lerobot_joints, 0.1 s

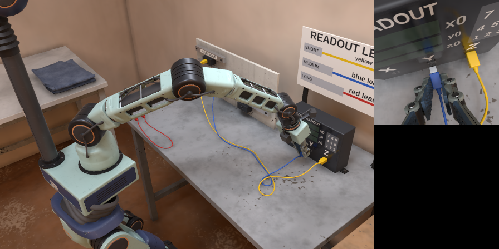R joints 57 59 28 71 -17 31 -22, 612 -441 58, 44 -10 -89, -22 -98 0, 16. Torso joints 345. Base. Camera -382 -889 919, 56 60 -56, 69 -72 -8
{"j1.pos": 57.4, "j2.pos": 59.5, "j3.pos": 27.6, "j4.pos": 70.6, "j5.pos": -17.0, "j6.pos": 31.2, "j7.pos": -21.8, "grip.pos": 12, "t1.pos": 344.8, "forward.pos": 0.0, "left.pos": 0.0, "turn_left.pos": 0.0}

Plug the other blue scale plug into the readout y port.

{"j1.pos": 56.0, "j2.pos": 61.1, "j3.pos": 27.3, "j4.pos": 67.1, "j5.pos": -17.0, "j6.pos": 32.5, "j7.pos": -21.6, "grip.pos": 0, "t1.pos": 344.8, "forward.pos": 0.0, "left.pos": 0.0, "turn_left.pos": 0.0}
